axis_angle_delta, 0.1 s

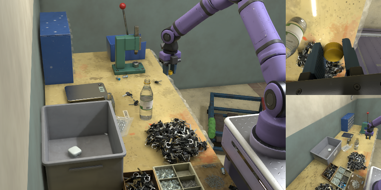R 459 -698 220, -2 1 -100, -97 -24 2, 30. Camera 1005 961 1060, -21 -85 -49, -97 23 3

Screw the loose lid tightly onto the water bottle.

position: 3.2 1.5 3.7; rotation: 0.11 -0.12 0.99 3.0; gripper: 2.1
